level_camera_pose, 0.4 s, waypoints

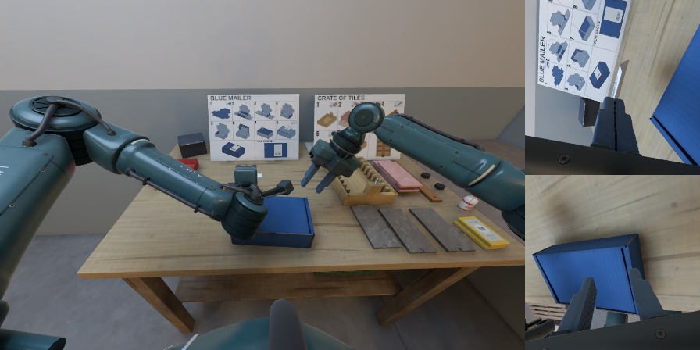R 140 320 376, -41 91 0, 91 41 -5, 40. L -40 303 383, -5 37 93, 2 93 -37, 0. Base. Head 6 37. Camera 454, 0 60 80, 100 0 0
R535580344459591500591541495040 L490576346495537593502593463000 B500500500 E500500

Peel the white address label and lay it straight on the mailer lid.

L507577328504537593498593463000
